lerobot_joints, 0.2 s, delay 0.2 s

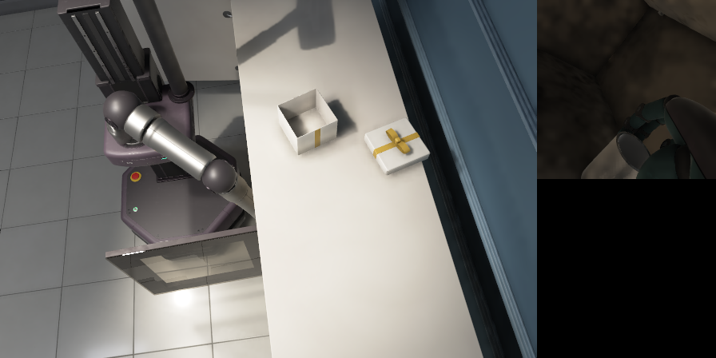R joints -49 105 13 63 -9 -50 -12, 359 540 51, 22 40 -89, 44 77 45, 47, tips 15 15 124, 23 77 125, 6 78 125, -10 41 64, -21 39 57. Torso joints 483. Camera 927 432 1706, -46 -2 -89, 12 99 -9
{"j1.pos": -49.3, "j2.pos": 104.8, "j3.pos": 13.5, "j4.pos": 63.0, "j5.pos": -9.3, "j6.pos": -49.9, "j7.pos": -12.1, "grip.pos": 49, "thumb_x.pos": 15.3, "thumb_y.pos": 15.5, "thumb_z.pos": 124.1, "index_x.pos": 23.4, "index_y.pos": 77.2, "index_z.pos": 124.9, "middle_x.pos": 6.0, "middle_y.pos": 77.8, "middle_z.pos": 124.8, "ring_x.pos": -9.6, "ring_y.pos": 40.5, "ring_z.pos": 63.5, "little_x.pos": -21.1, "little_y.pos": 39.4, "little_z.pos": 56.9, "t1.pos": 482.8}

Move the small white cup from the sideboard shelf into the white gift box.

{"j1.pos": -47.7, "j2.pos": 102.8, "j3.pos": 13.0, "j4.pos": 72.9, "j5.pos": -9.9, "j6.pos": -60.3, "j7.pos": -12.6, "grip.pos": 31, "thumb_x.pos": 16.1, "thumb_y.pos": 30.0, "thumb_z.pos": 122.2, "index_x.pos": 22.7, "index_y.pos": 69.4, "index_z.pos": 124.9, "middle_x.pos": 6.0, "middle_y.pos": 70.0, "middle_z.pos": 124.1, "ring_x.pos": -9.5, "ring_y.pos": 40.5, "ring_z.pos": 58.7, "little_x.pos": -20.6, "little_y.pos": 39.4, "little_z.pos": 53.4, "t1.pos": 482.8}
